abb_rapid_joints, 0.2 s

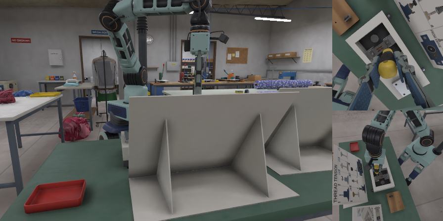R joints 60 47 86 89 -47 87 -13, 516 -77 253, -1 0 -100, 64 -77 0, 31. Torso joints 359. Base. Camera 960 -654 318, -71 68 -20, 69 72 0
MoveAbsJ [59.8,47.0,85.5,89.3,-46.8,87.5,-13.4], vmax, fine, tool0;
g_MoveTo 30.7;
Set_torso [358.7];
Set_base [0.0,0.0,0.0];

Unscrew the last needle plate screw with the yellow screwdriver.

MoveAbsJ [58.6,42.1,79.7,89.3,-41.8,84.2,13.0], vmax, fine, tool0;
g_MoveTo 0.2;
Set_base [-0.2,0.0,0.0];
